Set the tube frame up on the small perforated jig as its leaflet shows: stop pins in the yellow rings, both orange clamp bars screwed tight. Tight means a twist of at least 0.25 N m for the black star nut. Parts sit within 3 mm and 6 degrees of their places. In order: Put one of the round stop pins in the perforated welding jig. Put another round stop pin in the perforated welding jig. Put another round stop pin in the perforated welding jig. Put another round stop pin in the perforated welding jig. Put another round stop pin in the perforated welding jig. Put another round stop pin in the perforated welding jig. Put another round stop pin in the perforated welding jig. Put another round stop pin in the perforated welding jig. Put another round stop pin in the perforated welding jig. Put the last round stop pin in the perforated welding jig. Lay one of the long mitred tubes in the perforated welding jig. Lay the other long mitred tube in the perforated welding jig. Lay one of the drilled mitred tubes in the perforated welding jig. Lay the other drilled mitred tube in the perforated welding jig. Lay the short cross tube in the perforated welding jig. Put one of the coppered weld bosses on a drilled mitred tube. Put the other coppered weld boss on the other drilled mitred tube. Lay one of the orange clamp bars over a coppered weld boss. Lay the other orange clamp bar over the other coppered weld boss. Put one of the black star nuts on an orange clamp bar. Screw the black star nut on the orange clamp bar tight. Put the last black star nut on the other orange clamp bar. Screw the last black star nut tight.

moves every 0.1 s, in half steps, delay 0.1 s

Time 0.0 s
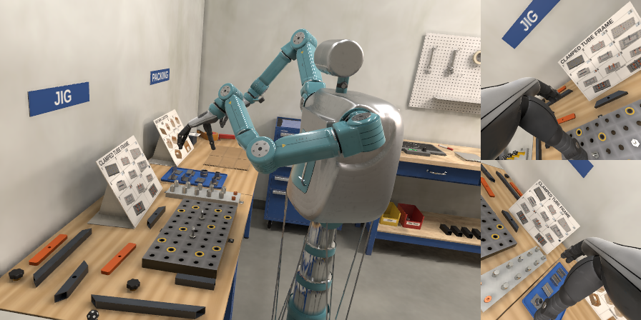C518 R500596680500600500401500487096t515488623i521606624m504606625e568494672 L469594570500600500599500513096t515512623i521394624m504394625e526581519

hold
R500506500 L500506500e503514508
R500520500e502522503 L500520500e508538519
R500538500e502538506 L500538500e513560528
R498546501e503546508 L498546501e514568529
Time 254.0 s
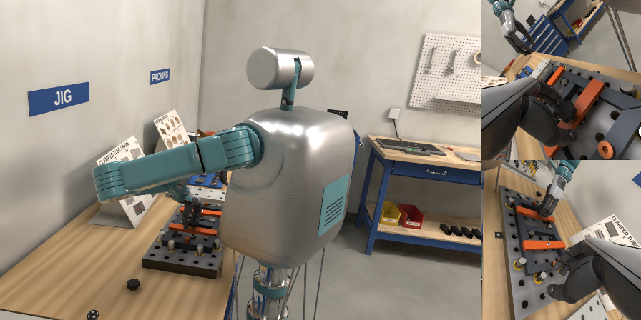C518 R502643615500600500416500445027t515526624i524568625m506568625e590584639 L471659547500600501464500407048t514483625i523419625m506421626e431591462

L539502523
L504500544i500499500
L466500535i500499500
L444500525e487470512
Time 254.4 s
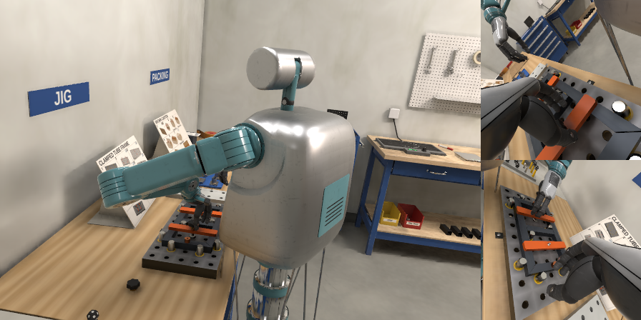C518 R502643615500600500416500445027t515526624i524568625m506568625e590584639 L478660549500600500463500407045t515484625i524423625m506423625e433596467

L437498529
L447500512t495495499
L463500473
L494500455t500499500
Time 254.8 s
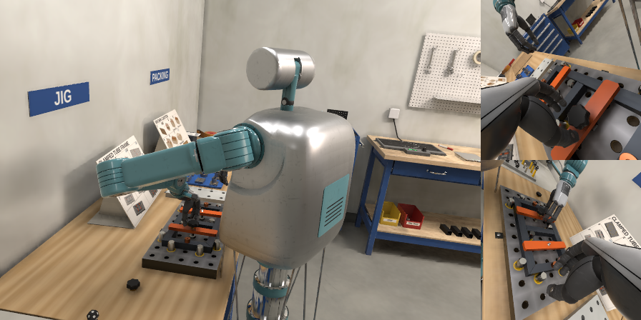C518 R502643615500600500416500445027t515526624i524568625m506568625e590584639 L467660554500600500463500407047t515484625i524423625m506423625e430590468

L534500465
L557502476
L565502470i500505500
L553500488i500505500
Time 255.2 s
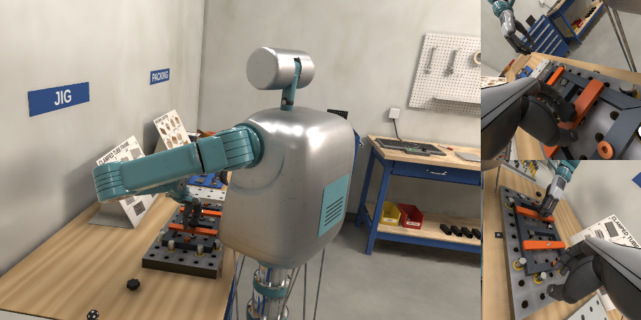C518 R502643615500600500416500445027t515526624i524568625m506568625e590584639 L471660547500600501464500407049t515484625i524419626m506421626e431592462

L539502523i500502500
L506500543i500500499
L466500535i500499500
L443500527
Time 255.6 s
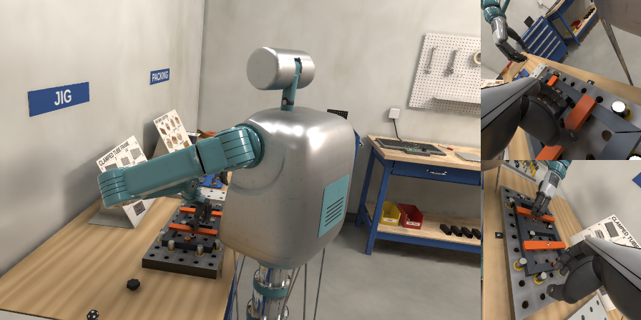C518 R502643615500600500416500445027t515526624i524568625m506568625e590584639 L479660548500600500463500407045t515484625i524424625m506423625e433596467

L437500529e487470517
L445500510t495495499
L463500473t497495499
L494500455t499499500
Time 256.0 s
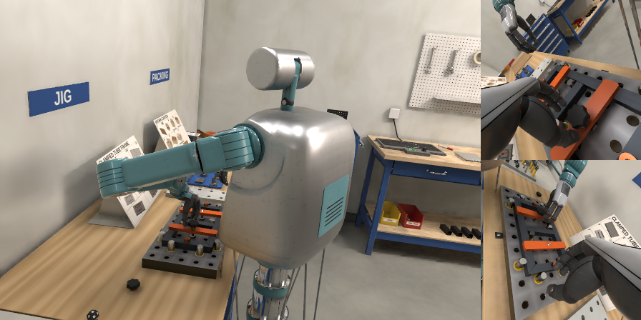C518 R502643615500600500416500445027t515526624i524568625m506568625e590584639 L467660554500600500463500407047t515485625i524422626m506423625e430590468

L534500465
L557500476t501501500
L565502470i501506500
L555502487
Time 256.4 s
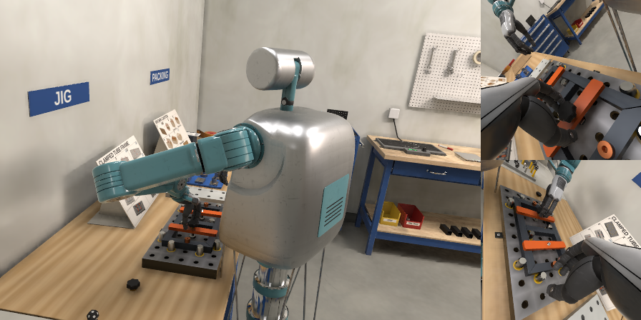C518 R502643615500600500416500445027t515526624i524568625m506568625e590584639 L471660547500600501464500407049t514484624i524419626m506421626e431591462

L540502525i500502500
L506500545i500500499
L466500535i500499500
L443500524
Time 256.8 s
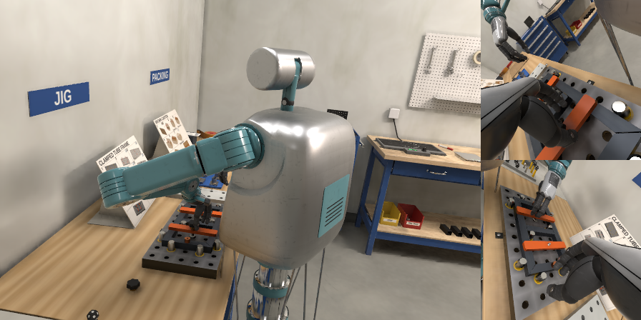C518 R502643615500600500416500445027t515526624i524568625m506568625e590584639 L479660549500600500463500407046t515484624i524424625m506423625e433596467

L436500527e488468514
L445500510t494495500
L464500474t497495500
L496500456t499498500
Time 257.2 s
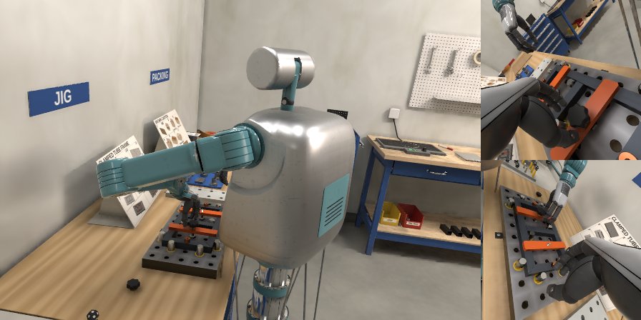C518 R502643615500600500416500445027t515526624i524568625m506568625e590584639 L467660553500600500463500407047t515485624i524423626m506423625e430590468

L534500465t501500500
L556500475
L565502470i500505499
L553502488i500505499
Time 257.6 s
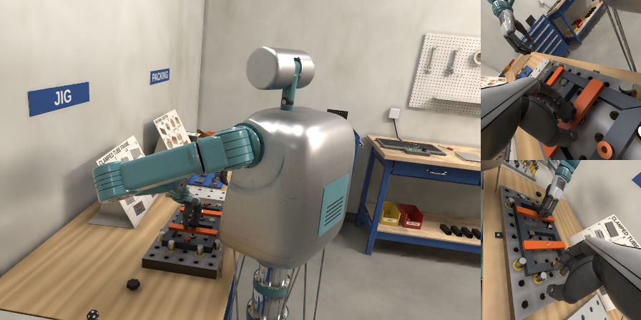C518 R502643615500600500416500445027t515526624i524568625m506568625e590584639 L471660547500600501464500407049t515483624i524419626m506421626e431592462

L539502523
L506500543i500500501
L467500533
L457498516i500499500
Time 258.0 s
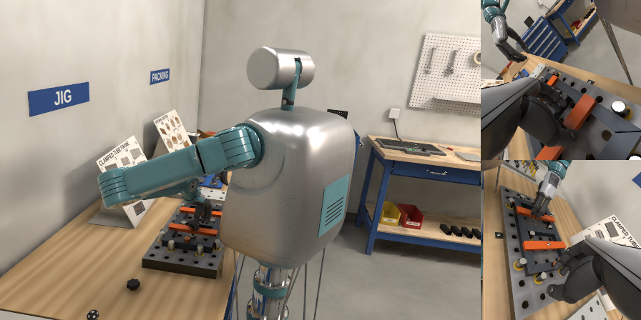C518 R502643615500600500416500445027t515526624i524568625m506568625e590584639 L479660549500600500463500407045t515483624i524423625m506423625e433596467

Lt497499500
L491500504t495497500
Lt495496500
Lt495495499
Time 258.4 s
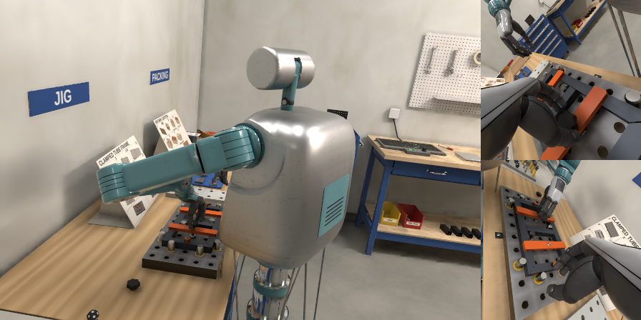C518 R502643615500600500416500445027t515526624i524568625m506568625e590584639 L473660551500600500464500407049t518487625i524422625m506423625e432593467

L487500509t495493499
L465500523
L453500514t496492499e491476504
L462500475t499494499e492474471
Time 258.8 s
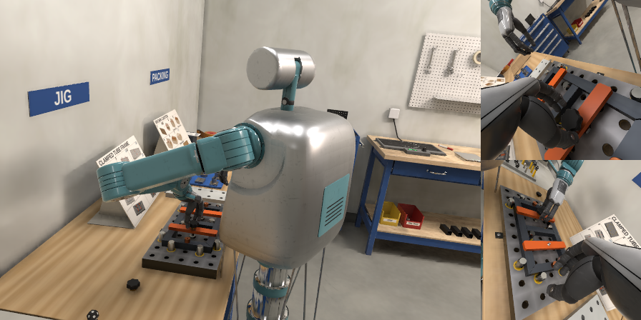C518 R502643615500600500416500445027t515526624i524568625m506568625e590584639 L470660553500600500464500407048t513485624i524422625m506423625e431592468

L490500455t502501500
L530500463t503503501
L556500475
L565502470i501505500
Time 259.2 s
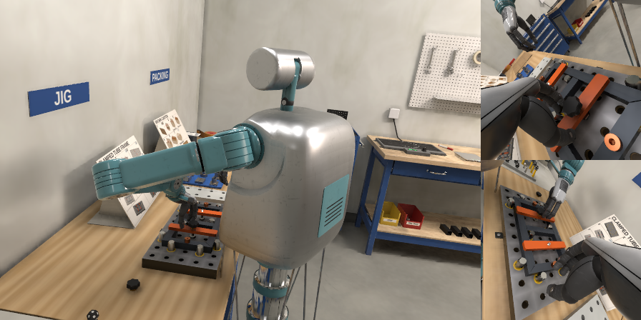C518 R502643615500600500416500445027t515526624i524568625m506568625e590584639 L467660548500600501464501407046t514482624i523418625m506423625e431590463

L555502485i500506500
L541502522i500502500
L510500545m500503499
L471500536i500499500
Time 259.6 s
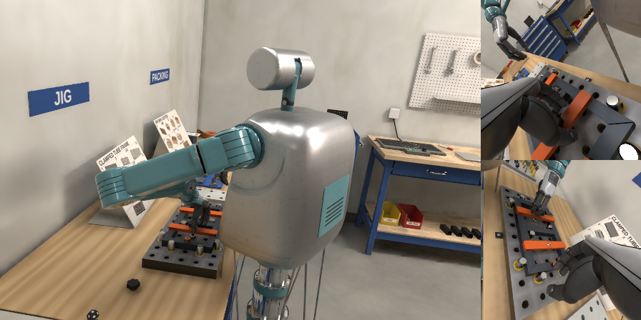C518 R502643615500600500416500445027t515526624i524568625m506568625e590584639 L479660546500600500463500407046t515483625i524424625m506422625e433595464

L446500524
L436500527m500499500
L443500514t494495499
L460500479t496495499
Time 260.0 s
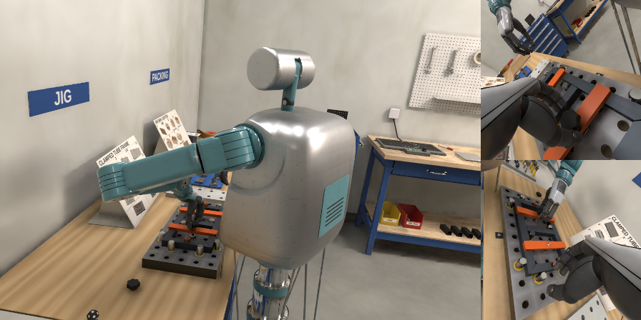C518 R502643615500600500416500445027t515526624i524568625m506568625e590584639 L472660552500600500464500407050t519488625i524423625m506423625e431592468

L490500455t499499500e499484458
L530500463t501500500
L556500475t501501500
L565502470i501505500
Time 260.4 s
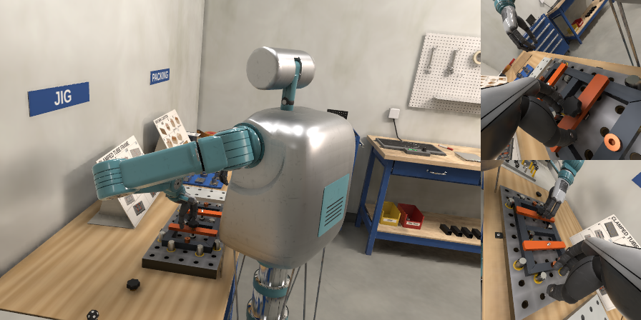C518 R502643615500600500416500445027t515526624i524568625m506568625e590584639 L467660548500600501464501407048t514483624i523419626m506423625e431590463

L555502485
L541502522m501506500
L510500545
L470500537i500499500m500501500
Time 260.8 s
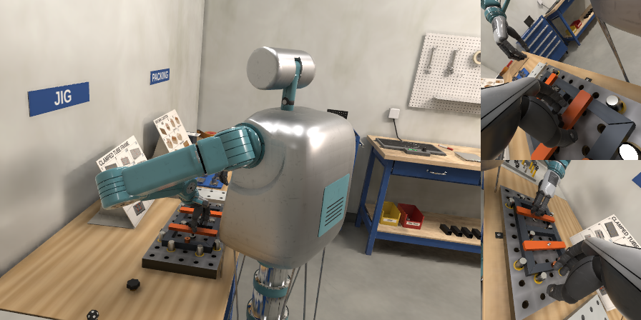C518 R502643615500600500416500445027t515526624i524568625m506568625e590584639 L479660546500600500463500407046t515484624i524423626m506422625e433596464

L446500524
L437498526
L443500514t495495500
L459500478t497495500
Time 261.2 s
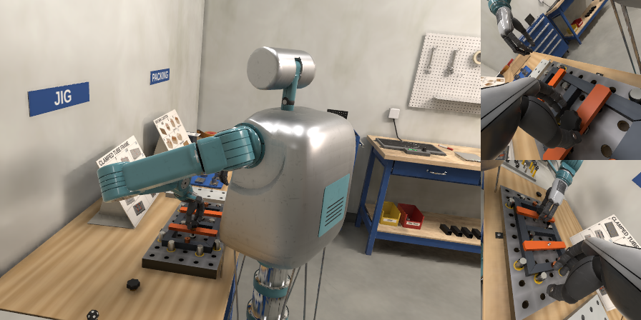C518 R502643615500600500416500445027t515526624i524568625m506568625e590584639 L470660553500600500464500407050t517488624i524423626m506423625e431592468

L490500455t499498500e497484458
L530500463
L557502476t501500500
L566502472i501505499
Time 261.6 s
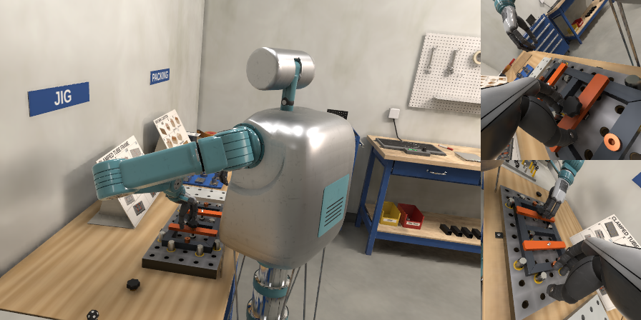C518 R502643615500600500416500445027t515526624i524568625m506568625e590584639 L467660548500600501464501407048t514483624i523418626m506423625e431590463

L555502485i500506499
L541502519i500502500
L509500543
L470500537i500499500
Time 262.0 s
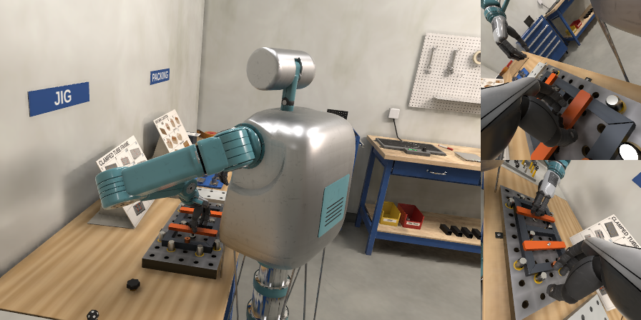C518 R502643615500600500416500445027t515526624i524568625m506568625e590584639 L479661546500600500463500407045t515483624i524424625m506422625e433596464

L444500525
L437498526
L443500514t494495499
L460500479t495495499
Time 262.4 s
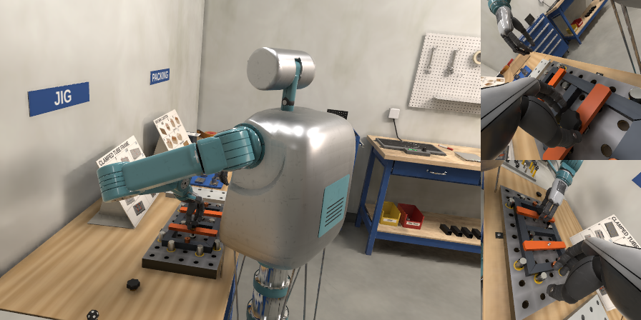C518 R502643615500600500416500445027t515526624i524568625m506568625e590584639 L470661553500600500464500407050t518488625i524423625m506423625e431592468

L491500457t499499500
L530500463
L556502475e507516490
L565502470
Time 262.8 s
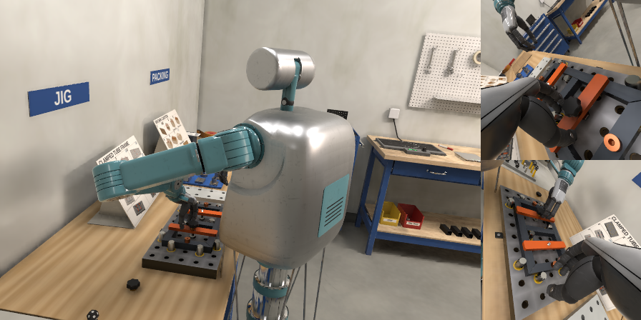C518 R502643615500600500416500445027t515526624i524568625m506568625e590584639 L467660548500600501464501407048t514483624i523419625m506423625e431591462

L555500485i500506500
L541502519i500502500
L510500545
L470500537i500499500
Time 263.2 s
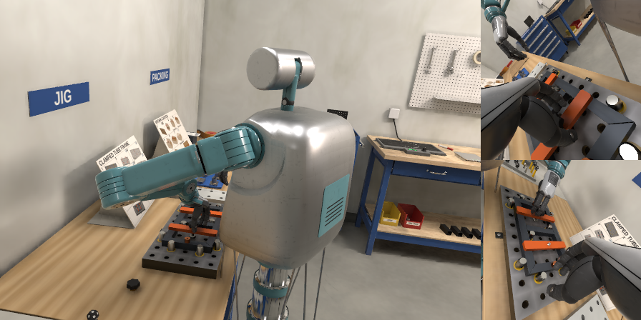C518 R502643615500600500416500445027t515526624i524568625m506568625e590584639 L479661546500600500463500407046t515484624i524424625m506422625e433596464

L457500516
L472500506
L488500504t494497500
hold
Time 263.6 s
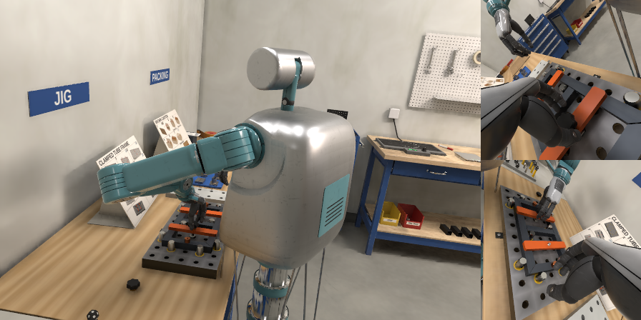C518 R502643615500600500416500445027t515526624i524568625m506568625e590584639 L473661551500600500464500407049t518487625i524423625m506423625e432594467

Lt496495499
L487498509t497494499
L465500523t497493499
L469500515t497492499
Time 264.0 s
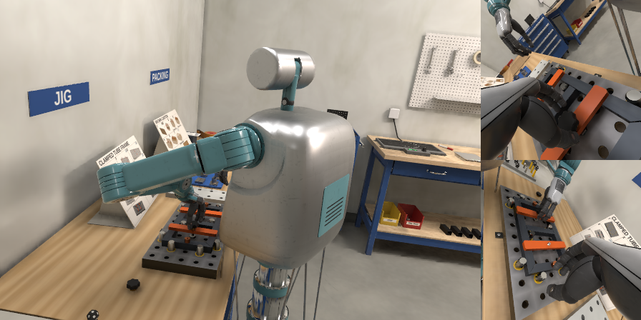C518 R502643615500600500416500445027t515526624i524568625m506568625e590584639 L473661551500600500463500407050t515487625i524423625m506423625e431593467

L509500481
L527498463t502500500
L520498476t503502501
Lt504503501
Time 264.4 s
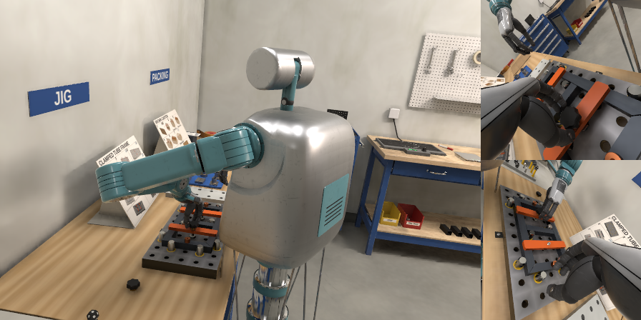C518 R502643615500600500416500445027t515526624i524568625m506568625e590584639 L471661550500600500463500407043t512481624i524423625m506423625e431593465

Lt501502500
hold
Lt500495500i500504500m500505500
hold
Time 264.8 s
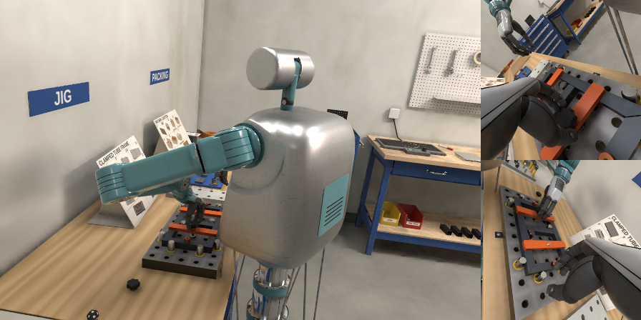C518 R502643615500600500416500445027t515526624i524568625m506568625e590584639 L472661549500600500463500407046t515484624i524423625m506423625e432593465

Li500504500m500505500
Lt500496500i500504500m500505500
Lt500501500i500504500m500505500
Li500504500m501500500
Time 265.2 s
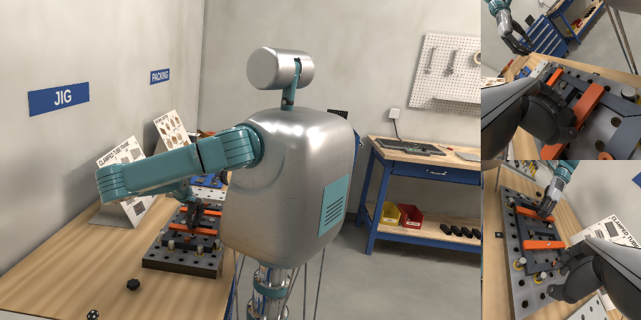C518 R502643615500600500416500445027t515526624i524568625m506568625e590584639 L472661549500600500463500407036t515479624i524428625m506429625e432593465

Lt500499500i500499500m500501500
Lt501486498i499504499m500506498
Lt501477495i499509498m499511497
Lt501478494i499510498m499511496
L500500500500508500500t501478494i499511498m499512496
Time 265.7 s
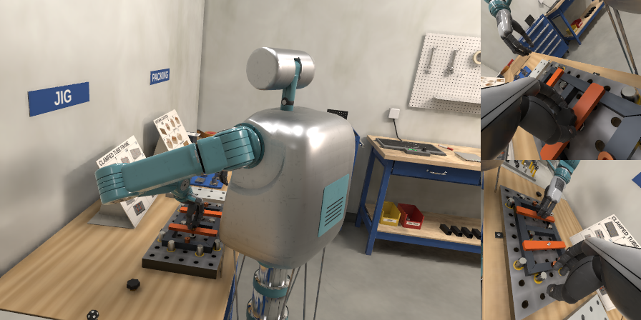C518 R502643615500600500416500445027t515526624i524568625m506568625e590584639 L472661549500600500463500407032t515477624i524430625m506430625e432593465

L500500500500524500500m500512496e488474518
L500500500500536500500i499511497
L500500500500540500500t501475493i498513497m500513496
L500500500500540500500t501472491i498514496m500515494
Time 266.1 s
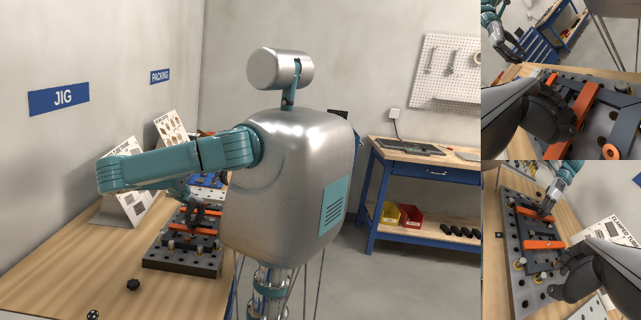C518 R502643615500600500416500445027t515526624i524568625m506568625e590584639 L472661549500600500447500415031t516477624i524430625m506431625e430589468

L502500499500540500500t501469490i498515496m500516494
L502500499500540500500
L502500499500542500500
L502500499498542501500t499470490
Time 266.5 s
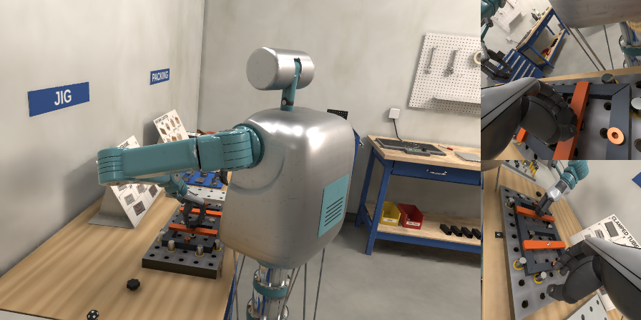C518 R502643615500600500416500445027t515526624i524568625m506568625e590584639 L472661549500600500425500434031t517477624i524430625m506431625e429585473

L502500499498540501500
L502500499500534500500
L500500497500526500500
L500500497500518500500
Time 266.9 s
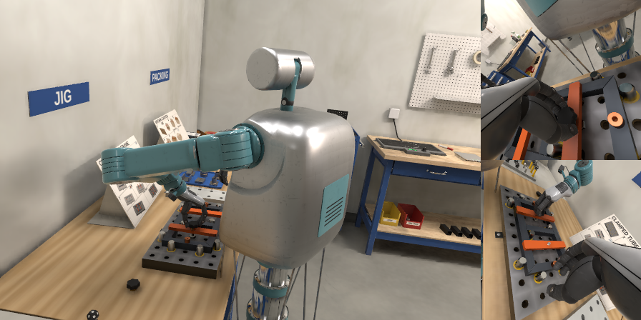C518 R502643615500600500416500445027t515526624i524568625m506568625e590584639 L472661549500600500411500455031t519477625i524430625m506432625e429586478

L500500497500516500500t495470489m500514494
L502500496500516500500
L502500496500516500500
L500500497500516500500
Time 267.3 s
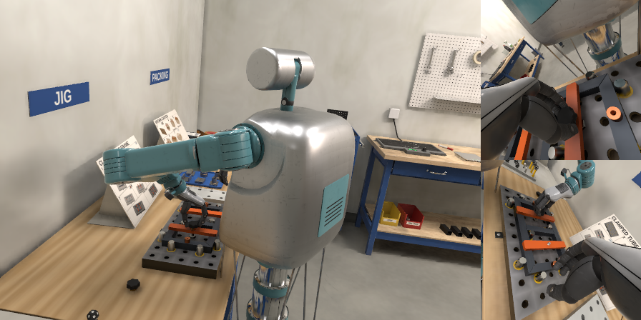C518 R502643615500600500416500445027t515526624i524568625m506568625e590584639 L472661549500600501406500465031t520477624i524430625m505432625e430587480

L500500500500500500500t493470489
hold
hold
hold
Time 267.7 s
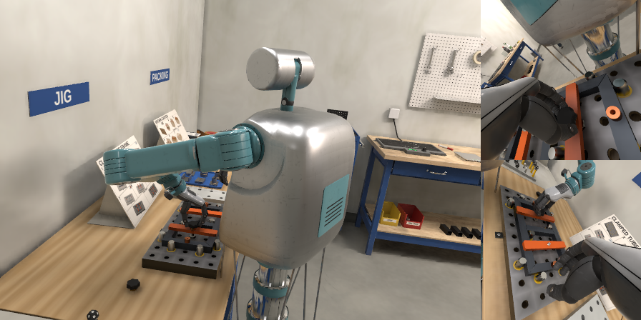C518 R502643615500600500416500445027t515526624i524568625m506568625e590584639 L472661549500600500406500465031t519477624i524430625m505432625e430587480

Lt493470490
Lt498474492i499514496m500513495
Lt496488497i499506499m501506498
Lt499500500i499500500m501500500
Lt500501500i500499500m500499500
Lt499501500i500498500m500498500
Lt499501500i500498500m500498500
Lt499503500i500496500m500496500
Lt497509500i500491500m500490500
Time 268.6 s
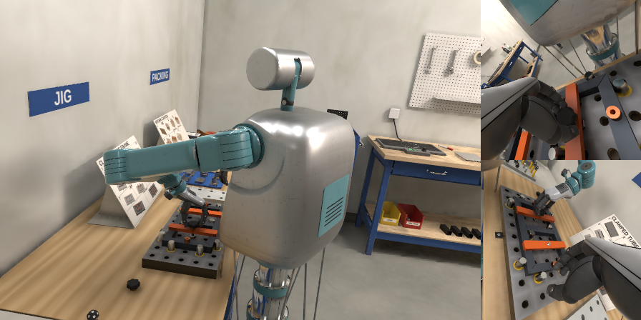C518 R502643615500600500416500445027t515526624i524568625m506568625e590584639 L472661549500600501406500466036t519479625i524427625m505429625e430587480

Li500493500m501491500
Lt497505500
hold
hold
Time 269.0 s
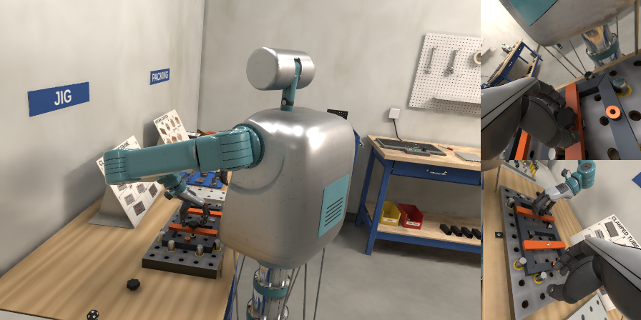C518 R502643615500600500416500445027t515526624i524568625m506568625e590584639 L472661549500600501406500466053t517487625i524420625m506419626e430587480

hold
L500484500
L500462500
L500444500
L502438499
